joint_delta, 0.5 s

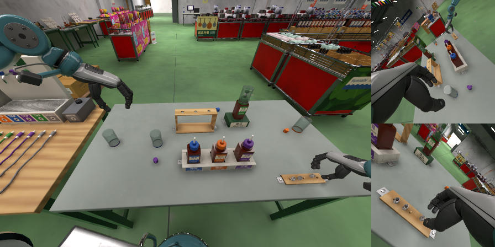R joints 103 84 -119 97 88 -29 -1, 480 -462 862, 0 0 -100, 97 25 0, 24, tips 15 27 125, 24 66 126, 6 66 125. L joints 125 79 -99 112 115 -69 -22, 437 309 1093, 0 0 -100, -57 82 0, 44, tips 15 -17 124, 24 -77 125, 7 -76 125. Torso joints 283. Base. Head 12 45. Camera 157 17 1342, 70 15 -70, 21 -98 0

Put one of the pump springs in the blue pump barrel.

R450472483473483572515499t500500500i500500500m500500500 L500500500500500500499501t500500500i500500500m500499500 B500500500
